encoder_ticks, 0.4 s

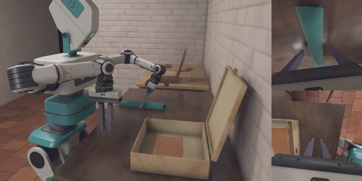R joints 117 54 -104 120 -72 89 148, 380 -220 977, 0 0 -100, -100 -9 0, 22. L joints 102 78 -110 103 -76 101 35, 302 418 871, -41 -8 -91, 19 -98 0, 110. Torso joints 321. Base. Camera 859 -1064 1416, -37 89 -28, 92 38 0
3383,2664,863,3408,1225,3064,3733,22,3204,2941,792,3222,1187,3199,2449,110,321,0,0,2048

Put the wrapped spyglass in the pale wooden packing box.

3383,2664,863,3408,1225,3064,3734,22,3193,2948,789,3231,1181,3183,2450,35,321,0,0,2048
